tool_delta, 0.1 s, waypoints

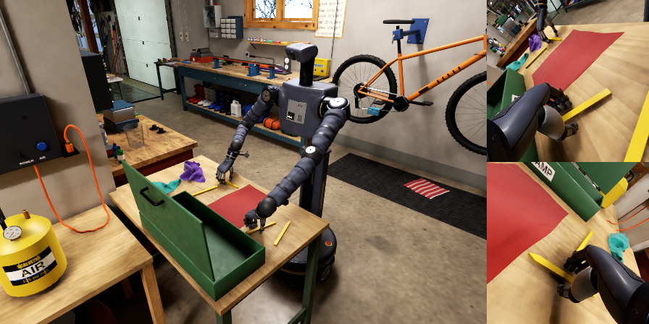R -119 911 1496, 0 100 0, -67 0 -74, 36, tips 15 21 125, 21 72 126, 4 72 125, -12 72 122, -27 75 109. L 46 911 1072, 0 100 0, 48 0 -88, 35, tips 15 -22 124, 21 -72 125, 4 -72 125, -12 -72 122, -28 -75 109. Base. Camera 926, -1 46 89, 100 2 0

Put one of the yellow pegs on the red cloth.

R500500500500500501499t500500500i500500500m500500500r500500500l500501500 L500500500500500499499t500500500i500500500m500500500r500500500l500500500 B500500500
